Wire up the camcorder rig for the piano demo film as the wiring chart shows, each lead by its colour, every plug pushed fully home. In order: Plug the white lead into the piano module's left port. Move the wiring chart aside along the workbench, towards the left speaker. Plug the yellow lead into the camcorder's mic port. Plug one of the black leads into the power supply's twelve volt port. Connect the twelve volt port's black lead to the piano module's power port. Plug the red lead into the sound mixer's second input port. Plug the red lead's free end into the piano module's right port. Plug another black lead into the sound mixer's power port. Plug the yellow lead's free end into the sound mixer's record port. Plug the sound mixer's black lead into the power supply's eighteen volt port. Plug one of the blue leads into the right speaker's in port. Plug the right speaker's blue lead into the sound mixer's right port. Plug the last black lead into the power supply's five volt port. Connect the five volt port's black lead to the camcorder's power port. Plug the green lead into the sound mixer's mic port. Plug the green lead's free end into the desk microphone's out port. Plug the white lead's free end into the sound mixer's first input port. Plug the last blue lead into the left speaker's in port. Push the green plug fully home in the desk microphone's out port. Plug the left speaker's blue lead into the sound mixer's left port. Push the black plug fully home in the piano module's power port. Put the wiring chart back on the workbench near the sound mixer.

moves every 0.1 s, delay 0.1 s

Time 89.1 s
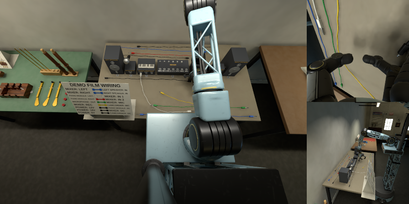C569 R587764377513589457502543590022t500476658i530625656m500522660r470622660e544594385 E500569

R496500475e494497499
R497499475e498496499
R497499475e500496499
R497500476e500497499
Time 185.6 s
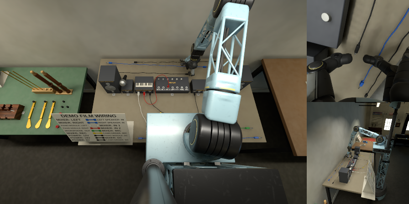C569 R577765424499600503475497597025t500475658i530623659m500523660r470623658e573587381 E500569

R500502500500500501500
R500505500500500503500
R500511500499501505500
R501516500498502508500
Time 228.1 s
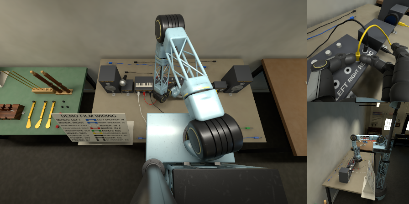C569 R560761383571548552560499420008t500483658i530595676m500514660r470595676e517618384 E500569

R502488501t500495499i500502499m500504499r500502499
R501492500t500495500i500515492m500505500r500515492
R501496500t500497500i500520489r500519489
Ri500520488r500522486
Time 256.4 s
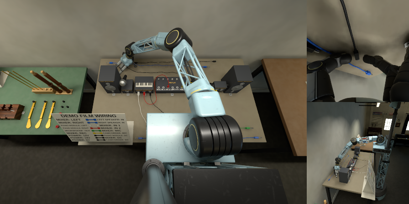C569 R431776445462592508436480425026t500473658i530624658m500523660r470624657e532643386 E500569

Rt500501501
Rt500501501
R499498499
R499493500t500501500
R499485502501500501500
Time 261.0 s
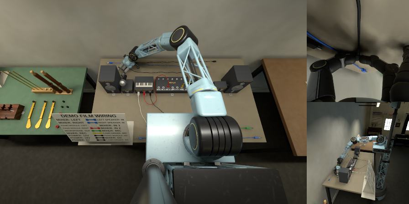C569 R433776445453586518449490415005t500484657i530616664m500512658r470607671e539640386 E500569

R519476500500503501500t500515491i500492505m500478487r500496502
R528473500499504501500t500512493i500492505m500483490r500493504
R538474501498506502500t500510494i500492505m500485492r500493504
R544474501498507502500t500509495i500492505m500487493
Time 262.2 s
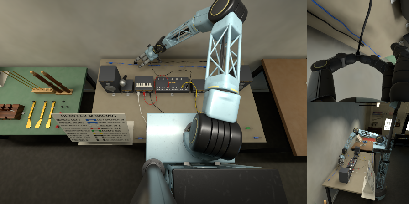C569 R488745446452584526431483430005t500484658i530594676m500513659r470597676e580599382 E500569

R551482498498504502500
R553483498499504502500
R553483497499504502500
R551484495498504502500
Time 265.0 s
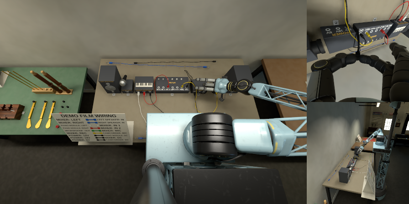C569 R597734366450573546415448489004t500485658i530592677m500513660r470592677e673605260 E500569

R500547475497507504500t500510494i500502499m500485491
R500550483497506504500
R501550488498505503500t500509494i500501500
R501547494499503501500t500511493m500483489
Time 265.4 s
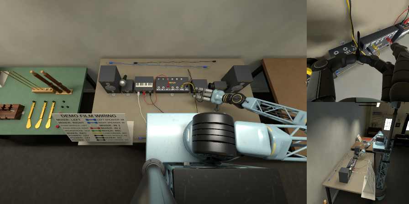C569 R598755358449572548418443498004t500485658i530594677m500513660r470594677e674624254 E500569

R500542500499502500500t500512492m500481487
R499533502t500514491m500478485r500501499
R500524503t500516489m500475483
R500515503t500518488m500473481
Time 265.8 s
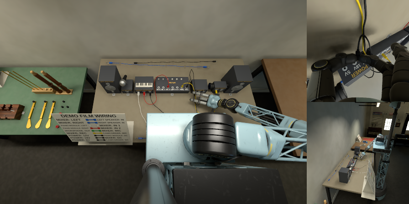C569 R597770358450571548418442500004t500485658i530594677m500512660r470594676e673638255 E500569

R500509502t500515490i500498500m500477484r500498501
Rt500512492i500496501m500482488r500495502
Rt500509495m500486492r500496502
Ri500500501r500499500
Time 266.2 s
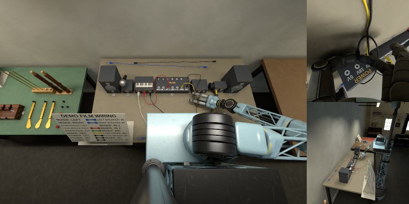C569 R598772359450572548418443500004t500485659i530591677m500512660r470591677e673640256 E500569

Rt500509494i500502499r500502499
R500500501
R500500503499500500500
R500499506498499500500
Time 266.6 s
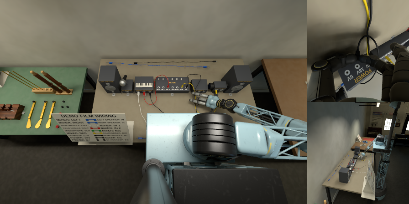C569 R598772359450572548418443500004t500485659i530592677m500512660r470592677e673639257 E500569

R501499509497498500500i500502500r500502499
R501498511497498500500
R501498512496498500500
R500498513496498500500
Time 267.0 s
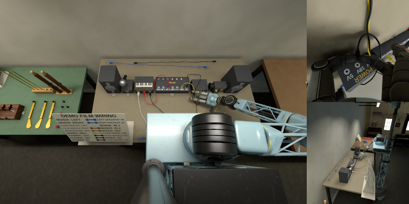C569 R598771363449574544418443501004t500485659i530595677m500512660r470594676e674638263 E500569

R500499513496498500500
R500499513496498500500
R500499511497498500500
R500499510
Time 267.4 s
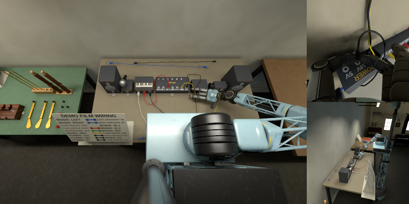C569 R598771369447576537418443502004t500485659i530595677m500512660r470594676e674636273 E500569

R500499507
R500500505
R500500504t500512493m500483490
Rt500514491m500480488
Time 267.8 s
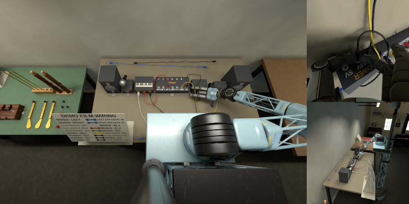C569 R598771371447576537418443502004t500485659i530595677m500512660r470594676e673636274 E500569

Rt500516490m500478486
Rt500517489m500475484
Rt500520487m500471480
R499500504t500520486
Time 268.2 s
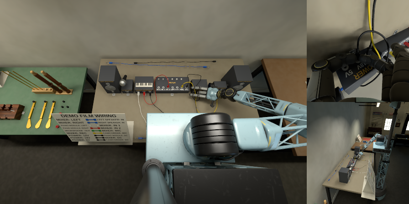C569 R598771371447576537418443502004t500485659i530595677m500512660r470594676e673636274 E500569

R499500506
R499500507500500500500
R499500508
R500500508
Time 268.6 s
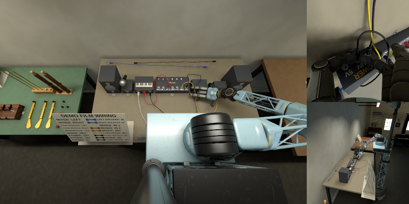C569 R598771372447577537418443502004t500485659i530595677m500512660r470594676e673636275 E500569

hold
hold
R499500506
hold
R499501506
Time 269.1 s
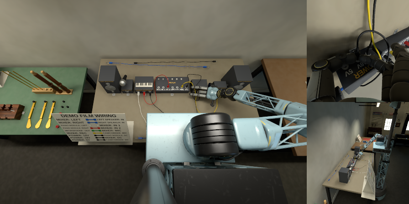C569 R598771372447577536418443502004t500485659i530595677m500512660r470594676e673636276 E500569

R499502507
R498502507
R498502508
hold
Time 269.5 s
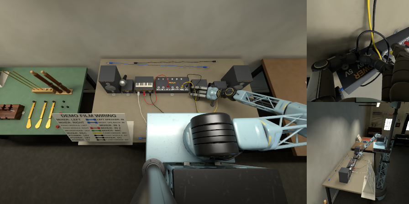C569 R598771372447577537418443502004t500485659i530595677m500512659r470594676e673636276 E500569

R499501507
hold
hold
R499500504
R500500502i500500499
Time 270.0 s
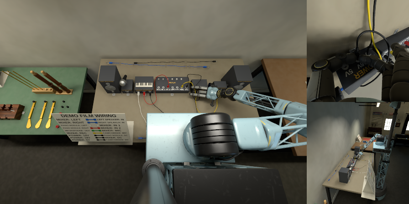C569 R598771372447577536418443502004t500484659i530595677m500512659r470594676e673636276 E500569

Rt500515489i500508496m500480487r500508497
Rt500503495i500520488m500495496r500516491
Rt500495498i500527482m500507501r500522487
Rt500494499i500521485m500509502
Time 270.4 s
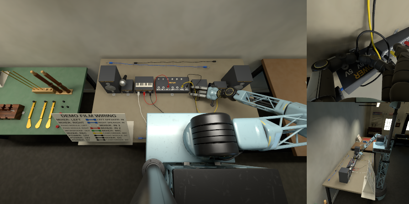C569 R598771372447577537418443502004t500484659i530608669m500511658r470606670e673636275 E500569

Rt500493500i500512491m500510503r500513490
Rt500497500m500504501r500509493
R500500499
hold
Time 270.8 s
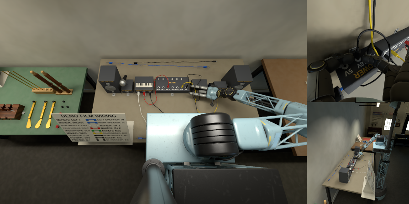C569 R598771372447576537418443502019t500478658i530625657m500520660r470623658e673636275 E500569

R499502497
R497503495
R497504495
R497504496
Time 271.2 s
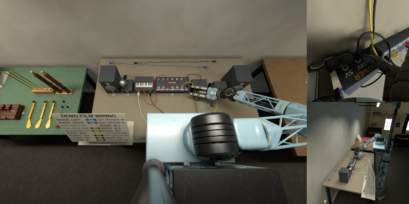C569 R598772371447576537418443502018t500478658i530625657m500520660r470625657e673636275 E500569

R498503497
Rt500499501
hold
Rt500498502
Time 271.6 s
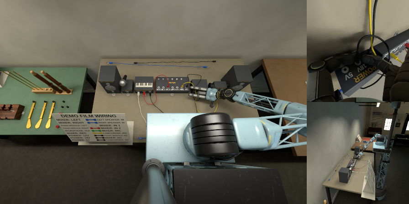C569 R597772370448577537418443501017t500480657i530625657m500520660r470625657e673635276 E500569

R498502499t500497502
hold
R497501499t500500501m500498500
Rt500504501m500495500
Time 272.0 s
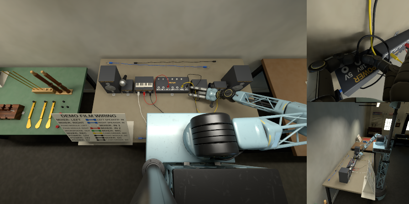C569 R597772370448577537417444501017t500479657i530625657m500520660r470625657e673635277 E500569

Rm500495500
Rt500499500m500495500
Rm500495500
Rt500502499m500495498r500499501
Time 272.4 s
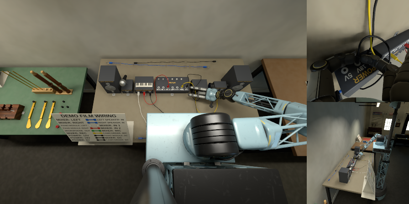C569 R597772370448577537418443501010t500482658i530625657m500515660r470625657e673636276 E500569

Rt500510495i500495504m500485490r500496503
R500501500t500517490i500493506m500475482r500493506
Rt500519489i500493506m500472480r500493506
R500500502498501500500t500516491i500492506m500474482r500492506
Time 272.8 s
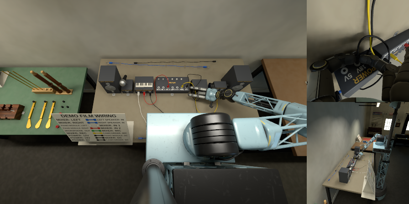C569 R597773370447576537418443502005t500484656i530620661m500513660r470620661e673636275 E500569

R500499504496501500500t500512494i500492506m500478486r500492506
R499499508t500509496i500492506m500482490r500492506
R500499510i500492505m500481489r500492505
R500500510t500512494i500492505m500479487r500492505
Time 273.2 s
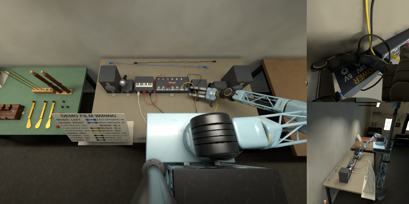C569 R597773370447578534418443504005t500485656i530611668m500513660r470612667e673634279 E500569

R499500509t500513493i500494504m500476485
Rt500515491i500494503m500473482r500494503
R500500508t500517490i500496502m500471480
Rr500496502
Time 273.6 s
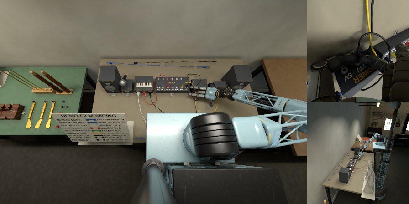C569 R597772371447578534418443505005t500485656i530601674m500513660r470602673e673634280 E500569

Ri500497501r500496502
Rr500496502
hold
Ri500496501r500497501
hold
R500500506
R500500504
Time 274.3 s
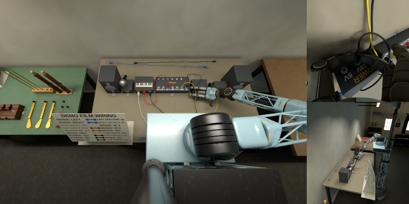C569 R597772371447578535418442505005t500485656i530594676m500513660r470596676e673635280 E500569

R500500504499499498500
R500500503498498497500
R500500503498497496500
R500500503498497495500
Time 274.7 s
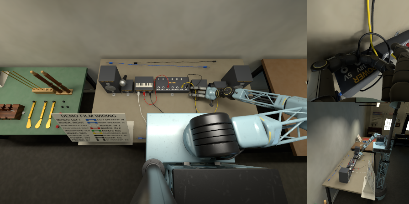C569 R597772371449580532416445504005t500485656i530594676m500514660r470596676e673630285 E500569

R500500503498497495500
R500500503498496495500
R500500503498496495500
R500500503498497496500
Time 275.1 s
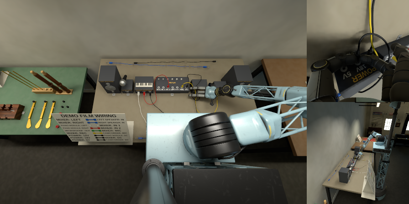C569 R597772371453584528413451501005t500485656i530594676m500514660r470596676e670621298 E500569

R500500503
hold
hold
R500500504
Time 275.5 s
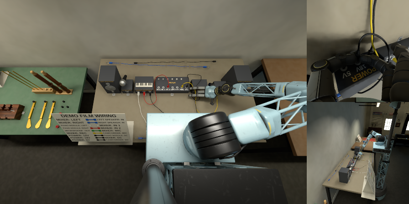C569 R597772371454585526412452500005t500485656i530594676m500514660r470596676e669619300 E500569

R500500505500500499500
R500501506
R499501508
R499501508
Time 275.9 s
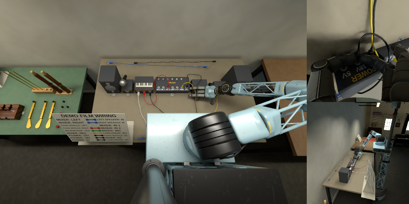C569 R597772371455585526412453501005t500485656i530594676m500514660r470596676e669618302 E500569

R499501509
R499502509
hold
hold
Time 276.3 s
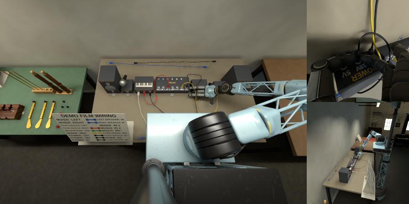C569 R597772372455585526412453500005t500485656i530594676m500514660r470596676e668619302 E500569

R499501507
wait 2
R500501507
hold
R500500507
hold
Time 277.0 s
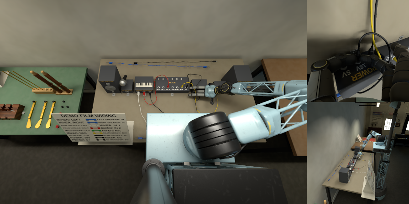C569 R597772372455585526412453500005t500485656i530594676m500514660r470596676e669619302 E500569

R500500508
hold
hold
R500501508
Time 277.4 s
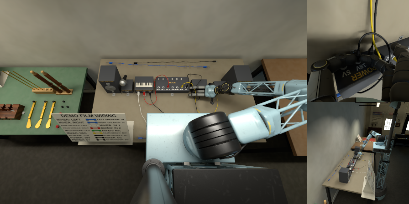C569 R597772372455585526412453500005t500485656i530594676m500514660r470596676e669618302 E500569

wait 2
R500501505
R500500502i500501500
Rt500511494i500509496m500478486r500507497
Rt500501499i500520489m500493495r500519489
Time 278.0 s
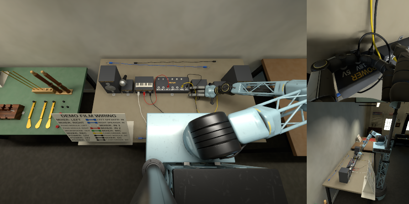C569 R597772372455585526412453500005t500485656i530597675m500514660r470598675e669618302 E500569

Rt500494501i500523486m500505499r500524485
Rt500493502i500519487m500507500r500521485
Rt500493502i500512491m500507501
R500500500t500496501i500507494m500504501
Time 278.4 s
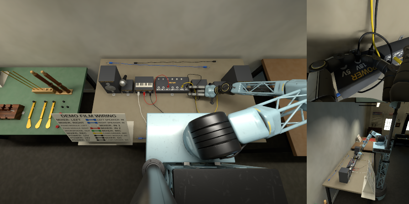C569 R597772372455585526412453500017t500479658i530622660m500519660r470623658e668618302 E500569

Rt500499500i500503497m500501500
R501499499
R502496497m500499500
R503492494
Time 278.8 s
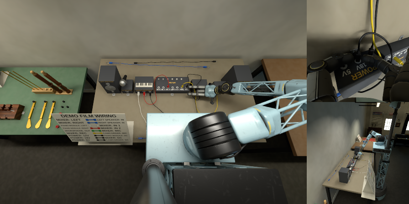C569 R598771372455585526412453500019t500478657i530624657m500520660r470624657e669618301 E500569

R505487491
R506484489
R506482488
R506483487
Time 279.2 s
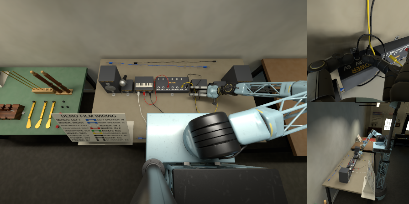C569 R600765367455585526412453500018t500478658i530624657m500520660r470625657e670612295 E500569

R505486490
R504490493
R501495497
hold
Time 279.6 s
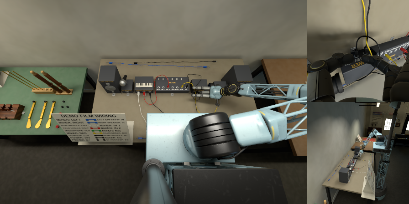C569 R602760364455585526412453500018t500478658i530624657m500519660r470625657e671608290 E500569

hold
hold
R501496500
R500492500
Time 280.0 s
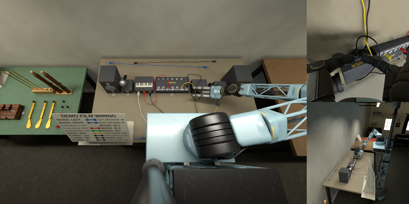C569 R602760364455585526412453500018t500478658i530624657m500519660r470625657e671608289 E500569

R500487499
R500482500
R499474500
R499469500
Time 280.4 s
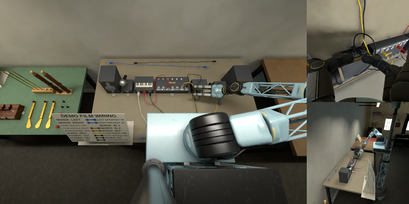C569 R602754364455585526412453500018t500478658i530624657m500519660r470625657e671604288 E500569

R500469500
R500471500
R500478500
R500485501
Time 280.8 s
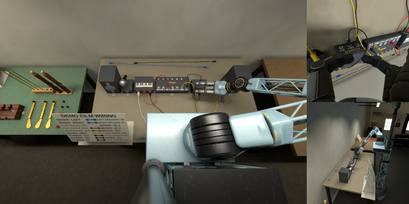C569 R602741364455586526411454500018t500478658i530625657m500519660r470625657e669593284 E500569

R500492500
hold
hold
hold
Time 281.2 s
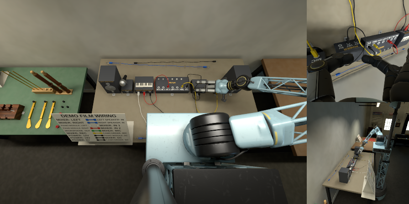C569 R602738364455585526412453500018t500478658i530625657m500519660r470625657e669590281 E500569

Rt500500501
Rt500492509m500508508
Rt500473519m500530519
Rt500447520m500548519
Rt500445511m500554509
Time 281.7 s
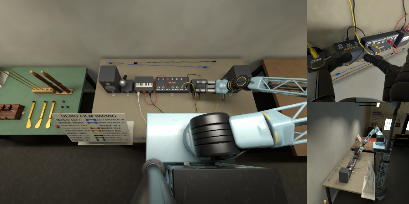C569 R602738364455585526412453500054t500462672i530625657m500539675r470625657e669590281 E500569

Rt500460501
Rt500478496m500523497
Rt500488496
hold
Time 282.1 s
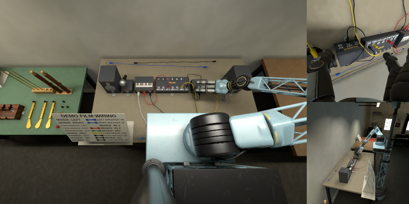C569 R602738364455585526412453500151t500413678i530625657m500588679r470625657e669590281 E500569

Rt500497498m500499499
R501496500t500503499m500495499
R502492499t500507499m500492499
R504487499500499498500t500509500m500491500
